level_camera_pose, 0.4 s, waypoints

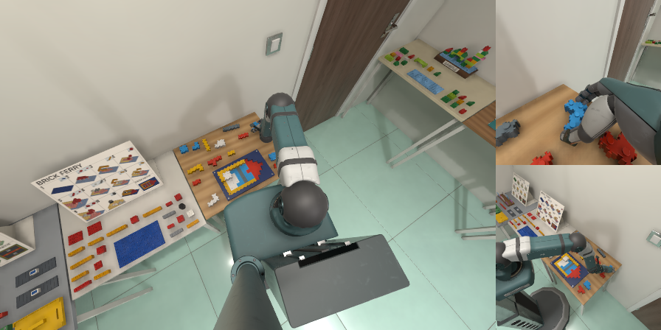R 52 972 727, -52 77 37, 59 1 81, 66, tips 15 7 124, 22 87 125, 4 88 125. Base. Camera 994, 0 91 42, 100 0 0
R513743432448577537559501581066t500500500i500500500m500500500 B500500500

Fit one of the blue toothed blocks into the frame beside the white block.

R513743432468594512533500594060t500503500i500497500m500498500
